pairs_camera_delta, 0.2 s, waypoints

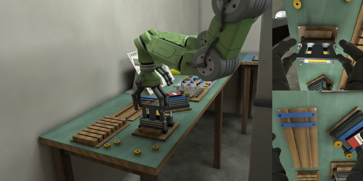R 101 -37 1315, 7 96 28, 86 8 -50, 126, tips 18 -92 135, 18 92 135, -18 92 135, -18 -92 135. L 56 67 965, 8 96 28, -86 -8 50, 90, tips 18 53 147, 18 -53 147, -18 -54 146, -18 53 146. Base. Camera 464, -7 -96 -28

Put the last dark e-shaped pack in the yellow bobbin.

R: position x=-9 y=-2 z=+29 rotation rx=+0.2 ry=-0.1 rz=+0.1 thumb thumb_x=+0 thumb_y=+11 thumb_z=+8 index index_x=+0 index_y=-12 index_z=+8 middle middle_x=+0 middle_y=-12 middle_z=+8 ring ring_x=+0 ring_y=+10 ring_z=+6 | L: position x=+0 y=+2 z=+1 rotation rx=+0.1 ry=+0.0 rz=+0.0 thumb thumb_x=+0 thumb_y=+0 thumb_z=+0 index index_x=+0 index_y=+0 index_z=+0 middle middle_x=+0 middle_y=+11 middle_z=+0 ring ring_x=+0 ring_y=-11 ring_z=+0 | base forward=+0 left=+0 turn_left=+0.0
